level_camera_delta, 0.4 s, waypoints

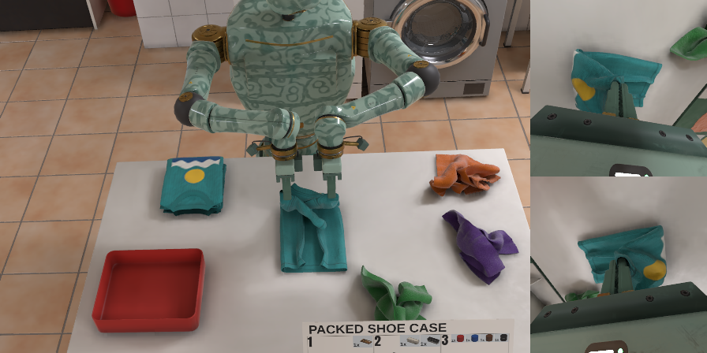R -41 1317 1249, 0 97 -23, 1 23 97, 2. L 76 1319 1250, -1 98 -22, -1 -22 -98, 3. Base. Camera 1455, -5 71 71, 100 8 0

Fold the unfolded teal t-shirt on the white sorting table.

R500522456495500500498 L499521455495500501497 B500500500
